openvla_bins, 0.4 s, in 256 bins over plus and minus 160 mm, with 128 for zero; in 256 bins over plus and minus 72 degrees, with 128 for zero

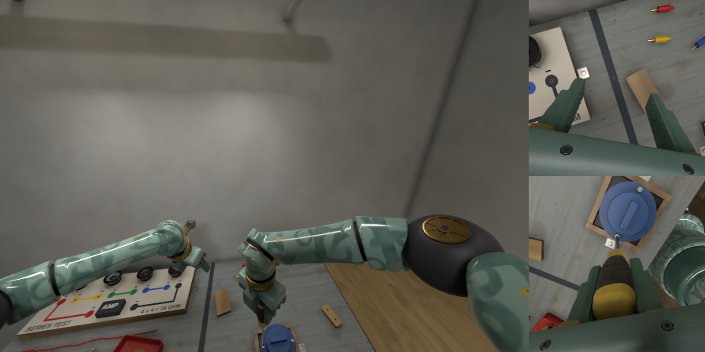R -5 350 452, 2 93 37, 75 23 -62, 29. L -233 312 618, 13 71 70, 94 14 -32, 66. Base. Camera 687, 0 -94 -35

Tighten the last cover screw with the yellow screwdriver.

129 130 129 128 50 99 0 128 128 128 128 128 128 154 128 128 128
